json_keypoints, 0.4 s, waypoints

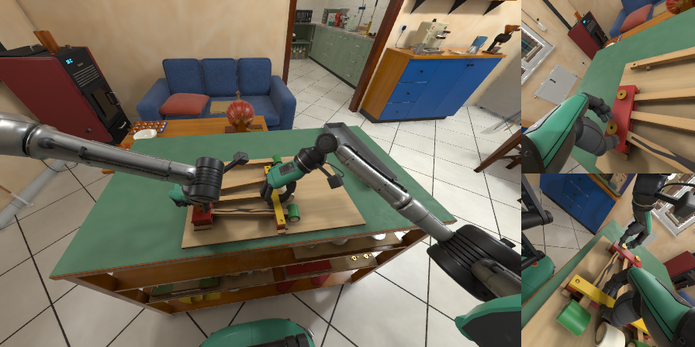R 454 -114 53, 0 5 -100, -1 100 5, 17, tips 15 32 123, 23 64 125, 6 64 126, -10 43 56, -22 42 51. L 451 108 73, 2 2 -100, -74 -67 -3, 31, tips 15 -24 125, 24 -70 125, 6 -70 125, -10 -43 56, -22 -41 52. Base. Head -8 37. Camera 146 -12 484, 70 -11 -71, -14 -99 2
{"right": {"points": [453.7, -120.1, 172.7, 453.8, -132.5, 51.9, 453.6, -95.0, 53.9], "thumb": [15.0, 31.9, 123.4], "index": [23.4, 64.2, 125.3], "middle": [6.3, 64.4, 125.6], "ring": [-9.9, 43.1, 55.7], "little": [-21.9, 42.0, 50.8]}, "left": {"points": [448.6, 105.6, 192.9, 432.3, 91.2, 72.1, 470.3, 125.4, 73.8], "thumb": [15.0, -24.1, 124.6], "index": [23.9, -70.0, 124.8], "middle": [6.0, -70.4, 125.4], "ring": [-10.0, -42.8, 56.5], "little": [-21.6, -40.8, 51.8]}, "base": [0.0, 0.0, 0.000], "head": [-0.142, 0.645]}

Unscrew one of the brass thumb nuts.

{"right": {"points": [453.6, -120.0, 172.6, 453.7, -125.2, 52.1, 453.5, -102.3, 53.3], "thumb": [16.5, 42.7, 120.0], "index": [22.9, 58.2, 124.1], "middle": [6.8, 59.7, 124.4], "ring": [-10.0, 43.4, 55.6], "little": [-21.4, 41.6, 51.1]}, "left": {"points": [445.7, 109.0, 193.2, 421.6, 111.8, 72.4, 476.9, 102.6, 74.1], "thumb": [15.1, -21.2, 124.6], "index": [23.9, -72.3, 124.8], "middle": [6.0, -72.6, 125.4], "ring": [-9.9, -39.4, 64.6], "little": [-20.9, -39.3, 57.5]}}
